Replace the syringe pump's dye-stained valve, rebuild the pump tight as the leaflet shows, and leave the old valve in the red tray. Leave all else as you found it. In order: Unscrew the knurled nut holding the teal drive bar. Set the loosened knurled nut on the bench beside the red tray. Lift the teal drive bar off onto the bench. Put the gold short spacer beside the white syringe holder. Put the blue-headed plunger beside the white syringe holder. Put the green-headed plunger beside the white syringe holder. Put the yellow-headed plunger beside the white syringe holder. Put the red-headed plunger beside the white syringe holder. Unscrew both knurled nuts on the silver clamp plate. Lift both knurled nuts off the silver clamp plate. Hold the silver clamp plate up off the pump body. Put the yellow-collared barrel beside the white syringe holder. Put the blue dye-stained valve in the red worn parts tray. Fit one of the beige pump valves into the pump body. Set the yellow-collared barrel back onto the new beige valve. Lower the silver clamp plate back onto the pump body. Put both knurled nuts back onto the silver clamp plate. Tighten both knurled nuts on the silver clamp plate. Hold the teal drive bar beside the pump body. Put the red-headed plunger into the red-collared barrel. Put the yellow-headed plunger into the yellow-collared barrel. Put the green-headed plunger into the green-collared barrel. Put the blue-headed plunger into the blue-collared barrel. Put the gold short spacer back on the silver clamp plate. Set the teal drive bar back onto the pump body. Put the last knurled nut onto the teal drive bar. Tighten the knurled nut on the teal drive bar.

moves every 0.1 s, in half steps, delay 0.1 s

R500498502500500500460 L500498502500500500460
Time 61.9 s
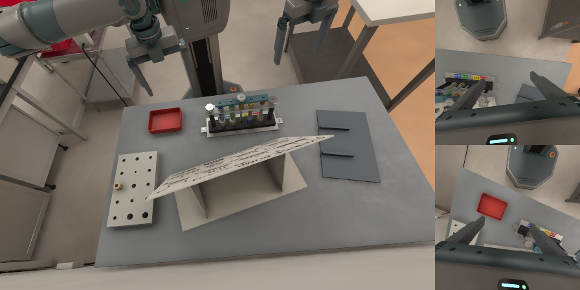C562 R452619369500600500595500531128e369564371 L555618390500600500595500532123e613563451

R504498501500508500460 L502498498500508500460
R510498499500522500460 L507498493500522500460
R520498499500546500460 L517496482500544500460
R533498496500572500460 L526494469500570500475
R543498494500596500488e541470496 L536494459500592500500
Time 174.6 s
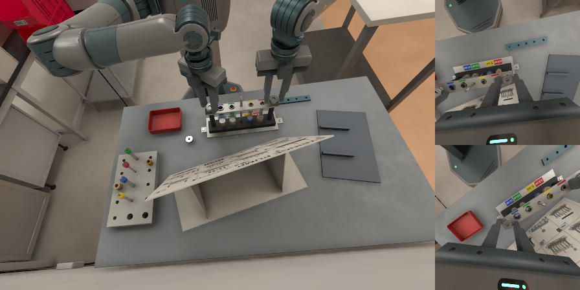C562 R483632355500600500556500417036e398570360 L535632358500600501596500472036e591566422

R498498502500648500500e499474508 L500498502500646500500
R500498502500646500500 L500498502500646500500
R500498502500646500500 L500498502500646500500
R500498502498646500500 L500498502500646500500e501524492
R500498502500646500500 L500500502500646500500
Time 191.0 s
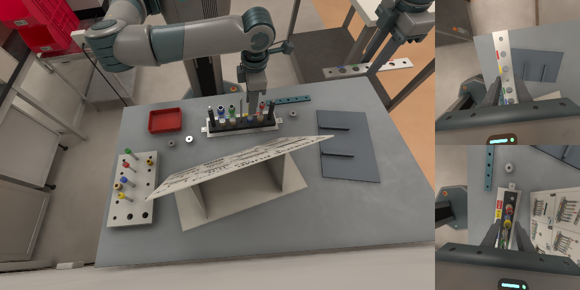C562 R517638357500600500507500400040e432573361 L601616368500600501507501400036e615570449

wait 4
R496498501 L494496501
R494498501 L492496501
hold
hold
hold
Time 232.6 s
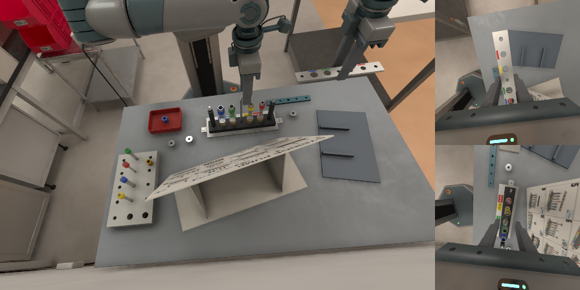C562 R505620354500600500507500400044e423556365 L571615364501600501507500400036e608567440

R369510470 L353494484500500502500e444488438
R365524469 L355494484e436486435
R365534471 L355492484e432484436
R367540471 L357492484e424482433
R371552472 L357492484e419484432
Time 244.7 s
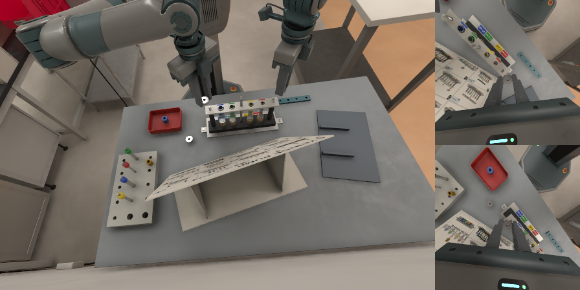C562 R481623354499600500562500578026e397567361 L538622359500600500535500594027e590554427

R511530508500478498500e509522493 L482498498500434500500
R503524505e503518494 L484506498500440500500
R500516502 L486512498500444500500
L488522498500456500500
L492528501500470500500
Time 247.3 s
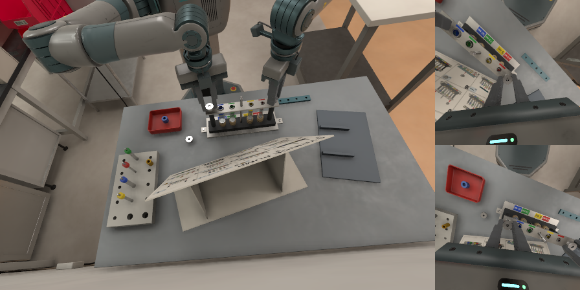C562 R482632355500600500600500506026e398568361 L535632358500600500573500569026e590562423

R502502500500648500500 L502502502500648500500
R502502500500648500500 L502502502500648500500
R502502500500648500500e507472509 L502502502500648500500e505530493
R502502500500648500500 L502502502500648500500
R500502500500648500500 L500502502500648500500
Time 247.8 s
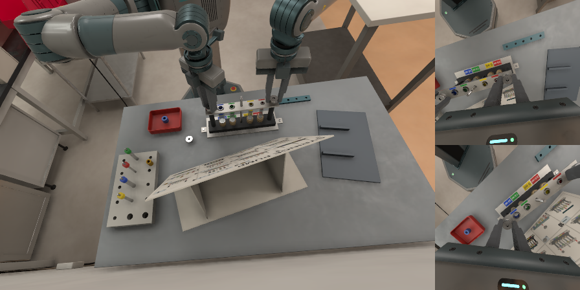C562 R483632355500600500546500411026e398561363 L535632358500600500592500462026e591567422

R500502500500646500500e509468511 L500502502500648500500e503528492
R500502500500646500500 L500502502500648500500
R500502500500648500500 L500502502500648500500
R500502500500648500500e510466514 L502502502500648500500e501524492
R500502502500648500500 L502502502500648500500
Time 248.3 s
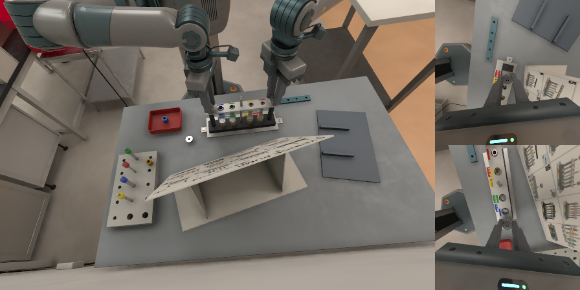C562 R483632354500600500447500415026e399554366 L535632358500600500513500401026e592572421

R500502502500648500500 L502502502500648500500
R500502502500648500500e514462518 L502502502500648500500e499522492
R500502502500646500500 L500502502500648500500
R500502502500646500500 L502502502500648500500
R499502504500648500500e519458521 L502502502500648500500e497520494
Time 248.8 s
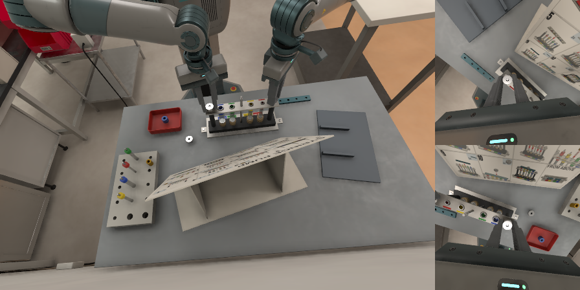C562 R482632354500600500400500503026e401546370 L535632358500600500421500439026e592576420

R499502504500648500500 L502502502500648500500
R499502504500640500500 L502502502500640500500
R499502504500600500500 L502502502500602500500
R500502502500556500500
hold
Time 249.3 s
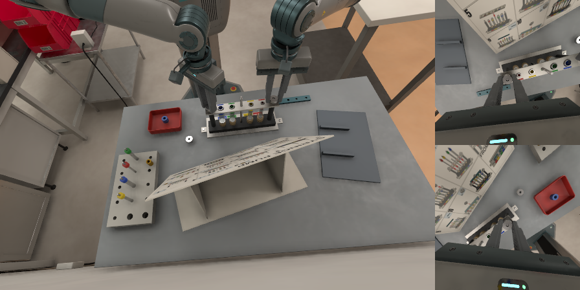C562 R482632354500600500434500575026e403538374 L535632358500600500401500515026e592580419

R502502502500508500500
hold
hold
hold
R502502502500500500510 L502502502500500500510
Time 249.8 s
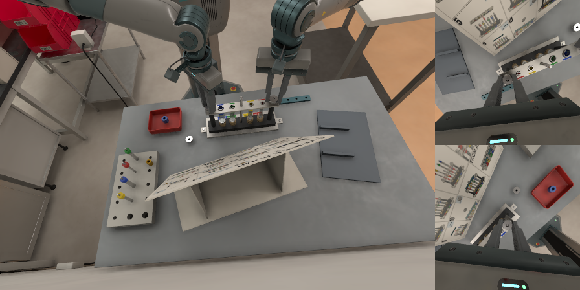C562 R482632354500600500438500579026e404538374 L535632358500600500402500520026e592580419

hold
hold
hold
R497496504500474500500 L497496504500476498500
R497496504500430500500 L497496504500432498500e496488499
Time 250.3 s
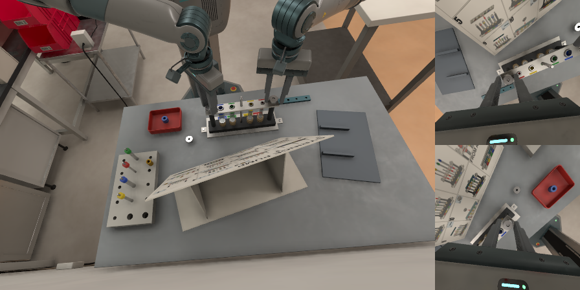C562 R483632355500600500433500574036e404538374 L535632358500600500401500513036e593580419

R500498502500390500500e489536478 L498498502500390500500
R500500502500366500500 L500498502500366500500
R500498502500358500500 L500498502500358500500e498484502
R500498502500354500500 L500498502500354500500
R498498502500354500500 L500498502500354500500
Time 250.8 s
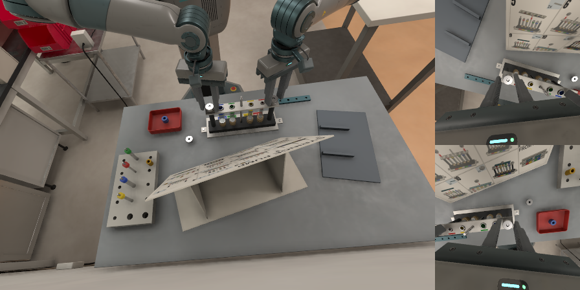C562 R483632355500600500400500499036e401546370 L535632358500600500424500435036e592576420

R500500502500354500500e493546479 L498498502500354500500e496482501
R500498502500354500500 L500498502500354500500
R500498502500354500500 L500498502500354498500
R500498502500354500500e496540483 L500498502500354500500e494480501
R500500502500354500500 L500498502500354500500
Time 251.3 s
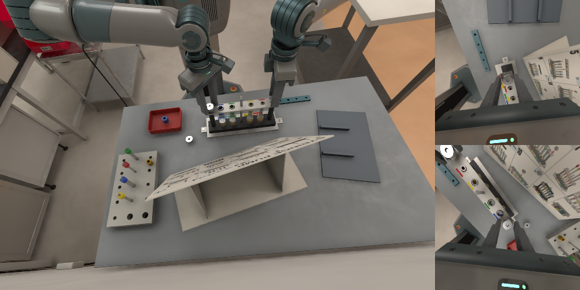C562 R482632355500600500451500413036e399555366 L535632358500600500518500402036e592572421

R500498502500354500500 L500498502500354500500
R500498502500354500500e498538486 L500498502500354500500e494478501
R500498502500354500500 L499498504500354500500
R500498502500354500500 L497498504500352500500
R499498504500354500500e502534488 L500496502500352500500e492476501
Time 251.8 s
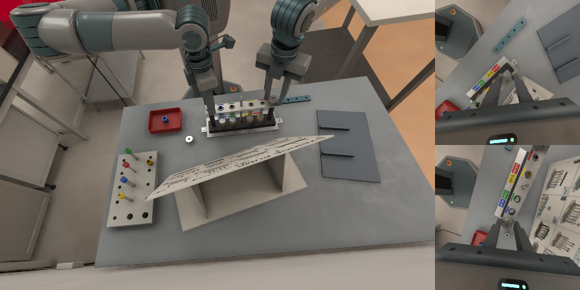C562 R483632355500600500559500419036e398562363 L535632358500600500597500476036e591567422

R500498502500354500500 L500496502500354500500
R500498502500354500500 L500498502500354500500
R500500502500354500500e505530491 L500498502500354500500e490474503
R500500502500354500500 L498498502500354500500
R500498502500354500500 L500498502500354500500
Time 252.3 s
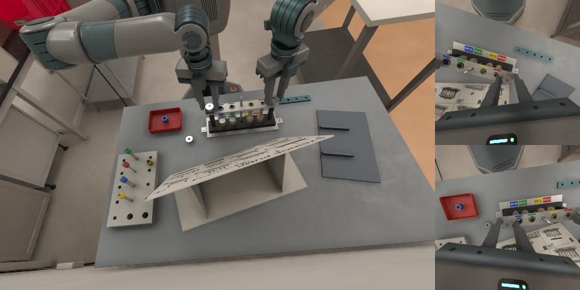C562 R483632355500600500600500500036e398568361 L535632358500600500577500564036e590562423

R499498504500354502500 L500498502500354500500e487470504
R500498502500354500500 L500498502500354500500
R500498502500378500500e507518495 L500496502500378500500
R500498502500422500500 L499498504500422500500
L500498502
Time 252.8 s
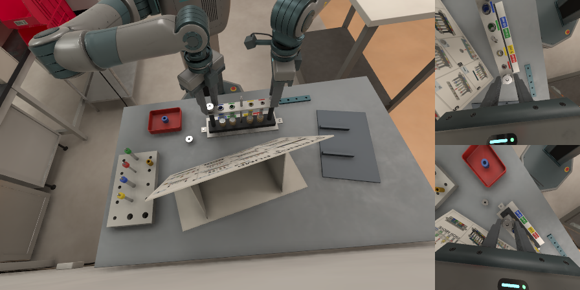C562 R483632355500600500559500581036e398573360 L535632358500600501493499600036e588556425

hold
R500498502498496500464 L500498502498498500464
hold
R499498504500500500500
L499498504500500500500
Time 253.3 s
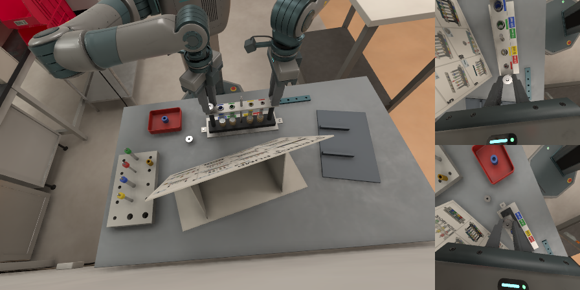C562 R483632354500600500556500583027e398573360 L535632358500600500491500600026e588556425

R499498504500526500500 L499498504500524500500
R499498504500570500500 L499498504500570500500
R499498504500610500500 L499498504500610500500e507528491
R499498504500634500500 L499498504500634500500
R499498504500642500500e501476506 L499498504500644500500
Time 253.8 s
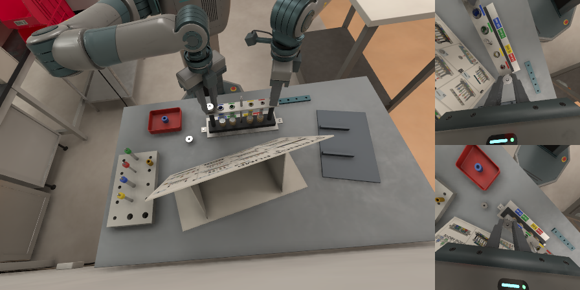C562 R483632354500600500593500536027e398571360 L535632358500600500549500587026e589559424

R499498504500646500500 L499498504500646502500
R499498504500646500500 L499498504500646500500e505530491
R501498504500646500500 L499498504500646500500
R501498504500646500500e505470509 L499498504500648500500
R501498504500646500500 L499498504502648500500
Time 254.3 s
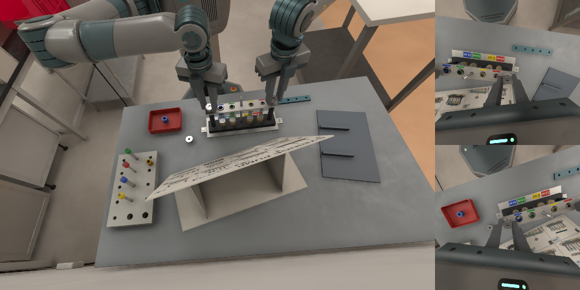C562 R482632354500600500584500446027e398565362 L535632358500600500599500513026e591565423

R501498504500646500500 L499498504500648500500e503532490
R501498504500646500500 L501498504500648500500
R501498504500646500500 L501498504500648500500e501524492
R504498503500648500500 L501498504500646500500
R504498503500648500500e511468512 L501498504500646500500
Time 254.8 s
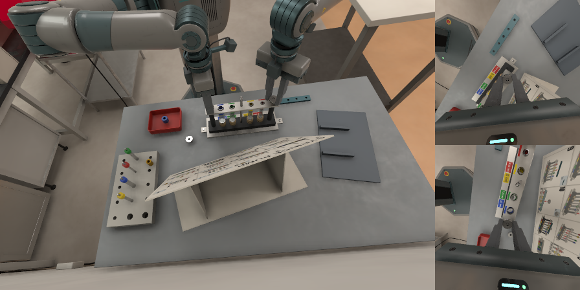C562 R482632355500600500485500401027e398558364 L535632358500600500552500415026e592570422

R504498503500648500500 L501498504500646500500
R504500503500646500500 L501498504500646500500e499522492
R502500502498646500500 L501498504500646500500
R502500500498646500500e512460518 L502498502500646500500
R502500500498646500500 L502498502500648500500
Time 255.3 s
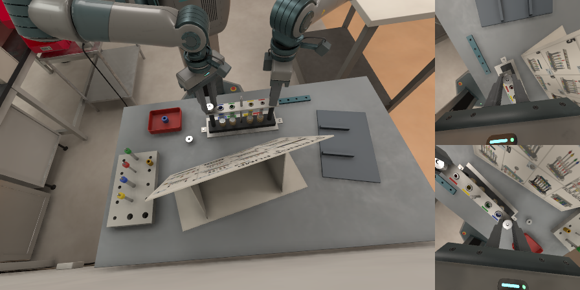C562 R482632355500600500407500463027e400551367 L535632358500600500453500412026e592575421

R502500500498646500500 L502498502500648500500e497516494
R502500500498646500500 L502498502500646500500
R502500500498648500500e521456523 L502498502500646500500
R502500500500648500500 L502498502500646500500
R500500500500622500500 L502498502500622500500
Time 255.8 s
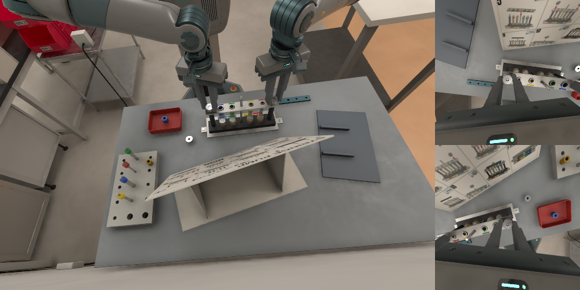C562 R483632355500600500421500562027e402542372 L535633358500600500400500496026e592578420

R500498500500576500500 L502498502500578500500
hold
hold
hold
hold
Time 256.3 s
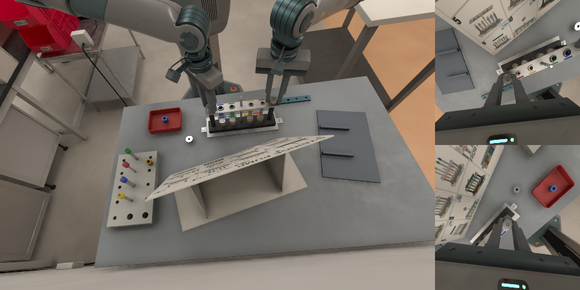C562 R483632355500600500438500578027e404539374 L535633358500600500402500521026e592580419

R500498502500500500510 L502498502500500500510
hold
L500498502
hold
R498498502500492500500 L498498502500492500500
